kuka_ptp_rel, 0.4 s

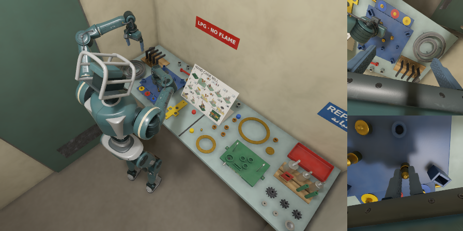R joints 86 -11 -115 47 -76 69 72, 524 73 920, 1 0 -100, -26 -97 0, 15. L joints 135 32 -119 74 -54 98 -145, 503 220 1286, 0 0 -100, 0 100 0, 110. Torso joints 480. Base. Camera -346 -629 2153, 47 30 -83, 52 -85 -2

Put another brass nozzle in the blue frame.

R: PTP_REL {A1 0.86, A2 -0.33, A3 -2.05, A4 -0.03, A5 2.40, A6 -0.66, A7 50.31}
R: GRIP(10.0)
L: PTP_REL {A1 -0.02, A2 -0.03, A3 0.00, A4 -0.08, A5 0.01, A6 0.02, A7 -0.03}
